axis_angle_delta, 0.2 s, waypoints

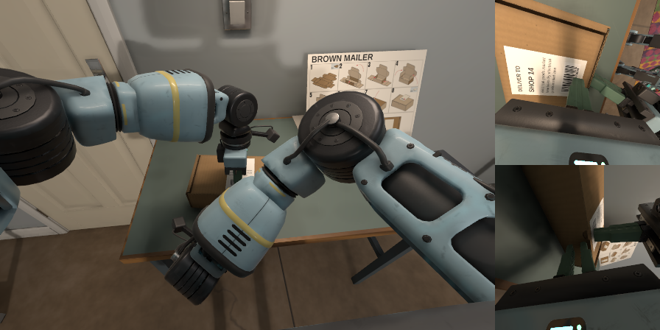R 468 -13 53, 83 -39 -41, 41 -6 91, 13. L 515 -20 82, -19 2 -98, -97 13 19, 0. Base. Head -6 47. Camera 187 -9 505, 68 -7 -73, -11 -99 0

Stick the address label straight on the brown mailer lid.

right position: -1.1 -0.9 0.9; rotation: 0.46 0.26 0.85 8.2; gripper: 2.3
left position: 1.0 0.7 3.2; gripper: 2.1
base: 0.0 0.0 0.0
